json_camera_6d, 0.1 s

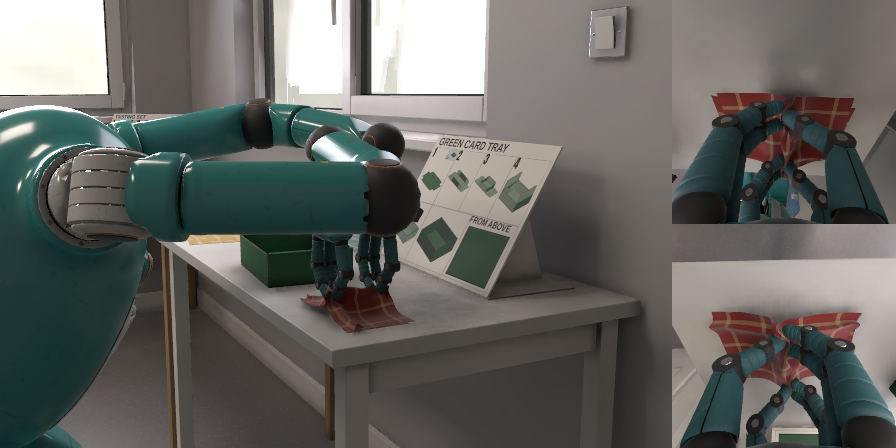R -2 109 1276, 4 98 18, -46 -15 87, 0, tips 0 -6 143, 12 6 145, -12 6 145. L 72 101 1320, -2 99 15, 46 14 -88, 0, tips 0 7 143, 12 -8 145, -12 -8 145. Base. Camera 365, -1 -99 -17
{"right": {"position": [-0.002, 0.109, 1.276], "rotation": [-0.886, 0.116, -0.450, -0.463, -0.146, 0.874], "gripper": 0.000, "thumb": [0.000, -0.006, 0.143], "index": [0.012, 0.006, 0.145], "middle": [-0.012, 0.006, 0.145]}, "left": {"position": [0.072, 0.101, 1.320], "rotation": [0.889, -0.050, 0.456, 0.458, 0.145, -0.877], "gripper": 0.000, "thumb": [0.000, 0.007, 0.143], "index": [0.012, -0.008, 0.145], "middle": [-0.012, -0.008, 0.145]}, "base": [0.000, 0.000, 0.000]}

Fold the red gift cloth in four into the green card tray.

{"right": {"position": [-0.002, 0.099, 1.274], "rotation": [-0.886, 0.116, -0.450, -0.463, -0.146, 0.874], "gripper": 0.000, "thumb": [0.000, 0.003, 0.139], "index": [0.012, -0.002, 0.141], "middle": [-0.012, -0.003, 0.141]}, "left": {"position": [0.072, 0.090, 1.318], "rotation": [0.888, -0.050, 0.457, 0.459, 0.145, -0.877], "gripper": 0.000, "thumb": [0.000, -0.004, 0.138], "index": [0.012, 0.001, 0.141], "middle": [-0.012, 0.001, 0.142]}, "base": [0.000, 0.000, 0.000]}
